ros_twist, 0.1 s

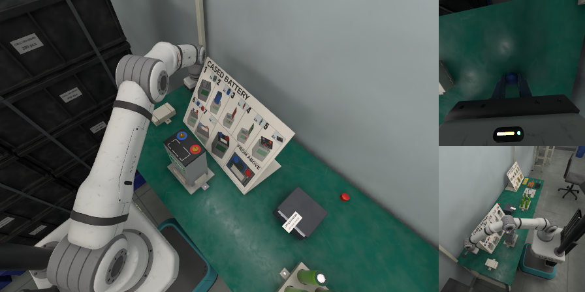R 674 347 818, 0 0 -100, 99 -15 0, 25. Base. Camera 228 -207 1537, 37 35 -86, 69 -73 0

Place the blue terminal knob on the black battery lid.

twist: {linear: {x: 0.001, y: 0.000, z: 0.069}, angular: {x: 0.00, y: 0.00, z: 0.00}}
gripper: {position: 0.001}
cmd_vel: {linear: {x: 0.000, y: 0.000}, angular: {z: 0.00}}
